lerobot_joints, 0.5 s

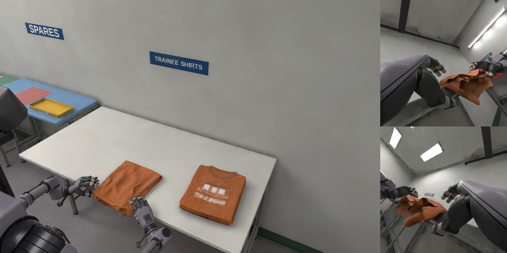R joints 17 15 62 128 -72 -108, 549 -133 806, 48 82 -32, 16 27 95, 71, tips 15 4 125, 24 90 126, 5 90 125, -15 90 122, -37 90 108. L joints 25 14 50 125 -81 -108, 562 132 808, 39 -87 -32, -13 29 -95, 71, tips 15 -4 125, 24 -90 126, 5 -90 125, -15 -90 122, -36 -87 110. Torso joints 397. Base. Camera -204 -763 1900, 78 34 -53, 41 -91 2
{"right_j1.pos": 16.8, "right_j2.pos": 14.9, "right_j3.pos": 62.1, "right_j4.pos": 128.0, "right_j5.pos": -72.1, "right_j6.pos": -108.1, "right_grip.pos": 74, "right_thumb_x.pos": 15.0, "right_thumb_y.pos": 3.5, "right_thumb_z.pos": 124.6, "right_index_x.pos": 24.4, "right_index_y.pos": 89.6, "right_index_z.pos": 125.6, "right_middle_x.pos": 5.0, "right_middle_y.pos": 89.9, "right_middle_z.pos": 125.2, "right_ring_x.pos": -14.6, "right_ring_y.pos": 90.1, "right_ring_z.pos": 121.7, "right_little_x.pos": -37.2, "right_little_y.pos": 90.5, "right_little_z.pos": 108.2, "left_j1.pos": 25.2, "left_j2.pos": 14.2, "left_j3.pos": 49.9, "left_j4.pos": 125.0, "left_j5.pos": -81.0, "left_j6.pos": -108.2, "left_grip.pos": 74, "left_thumb_x.pos": 15.2, "left_thumb_y.pos": -3.5, "left_thumb_z.pos": 124.6, "left_index_x.pos": 24.4, "left_index_y.pos": -89.6, "left_index_z.pos": 125.6, "left_middle_x.pos": 5.0, "left_middle_y.pos": -90.1, "left_middle_z.pos": 125.4, "left_ring_x.pos": -14.6, "left_ring_y.pos": -90.1, "left_ring_z.pos": 121.8, "left_little_x.pos": -36.4, "left_little_y.pos": -86.7, "left_little_z.pos": 109.7, "t1.pos": 396.7, "forward.pos": 0.0, "left.pos": 0.0, "turn_left.pos": 0.0}

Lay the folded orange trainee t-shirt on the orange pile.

{"right_j1.pos": 16.6, "right_j2.pos": 13.5, "right_j3.pos": 63.1, "right_j4.pos": 126.8, "right_j5.pos": -71.0, "right_j6.pos": -107.8, "right_grip.pos": 75, "right_thumb_x.pos": 15.1, "right_thumb_y.pos": 2.9, "right_thumb_z.pos": 124.5, "right_index_x.pos": 24.2, "right_index_y.pos": 89.9, "right_index_z.pos": 125.6, "right_middle_x.pos": 5.0, "right_middle_y.pos": 90.1, "right_middle_z.pos": 125.2, "right_ring_x.pos": -14.5, "right_ring_y.pos": 90.3, "right_ring_z.pos": 121.7, "right_little_x.pos": -36.8, "right_little_y.pos": 90.6, "right_little_z.pos": 108.2, "left_j1.pos": 24.5, "left_j2.pos": 13.0, "left_j3.pos": 51.9, "left_j4.pos": 124.1, "left_j5.pos": -79.5, "left_j6.pos": -107.6, "left_grip.pos": 75, "left_thumb_x.pos": 15.3, "left_thumb_y.pos": -2.9, "left_thumb_z.pos": 124.6, "left_index_x.pos": 24.2, "left_index_y.pos": -89.8, "left_index_z.pos": 125.6, "left_middle_x.pos": 5.0, "left_middle_y.pos": -90.0, "left_middle_z.pos": 125.4, "left_ring_x.pos": -14.5, "left_ring_y.pos": -90.4, "left_ring_z.pos": 121.7, "left_little_x.pos": -36.7, "left_little_y.pos": -90.4, "left_little_z.pos": 108.3, "t1.pos": 396.7, "forward.pos": 0.0, "left.pos": 0.0, "turn_left.pos": 0.0}
